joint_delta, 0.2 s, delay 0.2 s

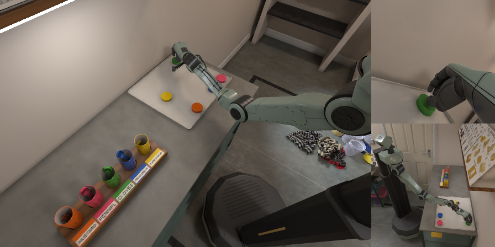R joints -20 38 60 -34 -32 36, 898 235 46, 57 1 -82, 82 2 57, 10, tips 19 43 149, 31 71 150, 8 72 150, -14 49 80. Torso joints 534. Base. Camera -76 526 822, 52 -20 -83, -31 -95 4

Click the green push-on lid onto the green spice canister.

R494452583521464472508t499492501i500501500m500500500r500500500 B500500500
